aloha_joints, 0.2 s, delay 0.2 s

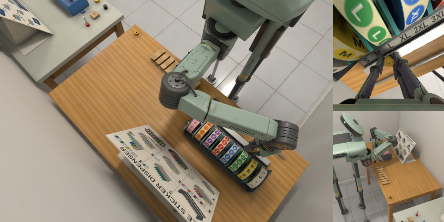R joints -4 110 -86 112 -70 85 148, 434 399 48, 0 1 -100, -53 -85 0, 23. Torso joints 583. Base. Camera 768 251 904, -22 -26 -94, -70 72 -3
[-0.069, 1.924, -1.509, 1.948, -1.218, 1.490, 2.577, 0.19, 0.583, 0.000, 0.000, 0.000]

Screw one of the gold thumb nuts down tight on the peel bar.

[-0.069, 1.955, -1.532, 1.944, -1.193, 1.468, 2.853, 0.00, 0.584, 0.000, 0.000, 0.000]
